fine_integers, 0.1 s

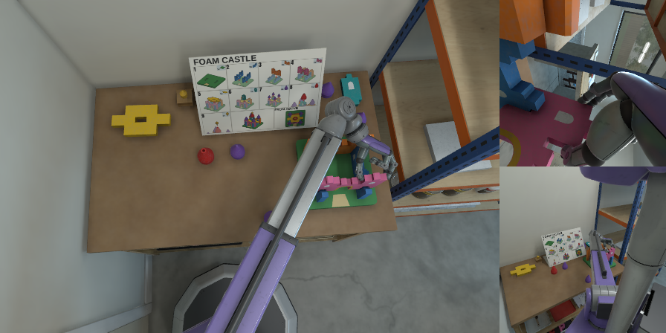R 292 -648 993, -78 33 -52, -39 -92 0, 61, tips 14 7 123, 24 83 123, 7 84 123, -8 29 64, -17 31 56. Base. Camera 216 -198 2004, 25 -12 -96, -44 -90 0
29165,-64834,99276,-25324,5094,14161,6143,1440,740,12256,2404,8341,12272,714,8424,12311,-754,2875,6383,-1690,3100,5630,0,0,0

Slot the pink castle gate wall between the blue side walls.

29218,-64803,98600,-25339,5079,14139,4629,1490,1593,12156,2329,7422,12262,700,7945,12272,-776,2898,6279,-1660,3103,5688,16,2,0
